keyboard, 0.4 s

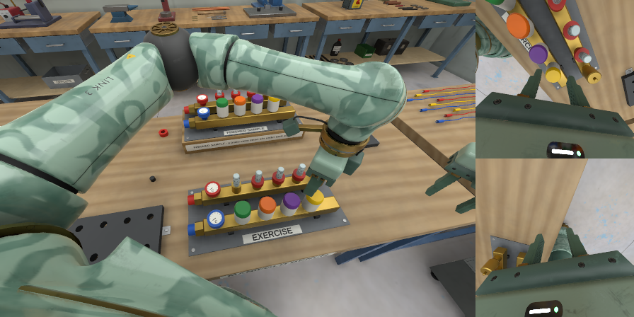R 458 357 186, 0 100 0, 66 0 -75, 45. L 172 341 221, 0 100 2, 57 -2 82, 50. Base. Head 24 50. Camera 1380, 0 77 64, 100 0 0

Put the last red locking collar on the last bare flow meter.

L> a63 r54 w43 q1
